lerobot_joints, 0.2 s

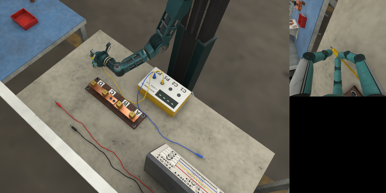R joints 12 11 65 -93 -69 -76, 454 -284 64, 12 -72 -68, -11 67 -73, 14, tips 0 -25 152, 9 5 150, -9 5 150. Torso joints 811. Base. Camera 783 554 1228, -31 -34 -89, -78 62 4
{"j1.pos": 11.6, "j2.pos": 10.9, "j3.pos": 65.1, "j4.pos": -92.5, "j5.pos": -68.7, "j6.pos": -75.9, "grip.pos": 9, "thumb_x.pos": 0.0, "thumb_y.pos": -25.1, "thumb_z.pos": 152.2, "index_x.pos": 8.7, "index_y.pos": 5.0, "index_z.pos": 149.5, "middle_x.pos": -8.8, "middle_y.pos": 5.1, "middle_z.pos": 149.6, "t1.pos": 811.0, "forward.pos": 0.0, "left.pos": 0.0, "turn_left.pos": 0.0}

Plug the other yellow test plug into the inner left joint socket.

{"j1.pos": 10.5, "j2.pos": 11.3, "j3.pos": 73.1, "j4.pos": -84.7, "j5.pos": -71.7, "j6.pos": -86.9, "grip.pos": 0, "thumb_x.pos": 0.0, "thumb_y.pos": -25.1, "thumb_z.pos": 152.6, "index_x.pos": -1.3, "index_y.pos": 0.0, "index_z.pos": 143.5, "middle_x.pos": 2.3, "middle_y.pos": -1.3, "middle_z.pos": 142.4, "t1.pos": 811.0, "forward.pos": -0.2, "left.pos": 0.0, "turn_left.pos": 0.0}
